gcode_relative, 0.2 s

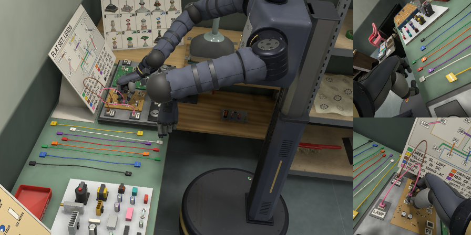R 557 -46 823, 7 28 -96, 100 -5 6, 0, tips 16 37 124, 16 54 125, 7 45 63, -10 43 56, -22 42 51. L 379 122 818, 0 0 -100, -2 -100 0, 13, tips 18 -27 106, 17 -67 108, 6 -44 74, -10 -40 66, -21 -39 60. Base. Camera 308 1279 1899, 1 -76 -65, -99 -8 7

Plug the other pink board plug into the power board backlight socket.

T2 G91 G1 X-1.3 Y0.2 Z-20.7 A0.0 B0.1 C0.3 S13.2
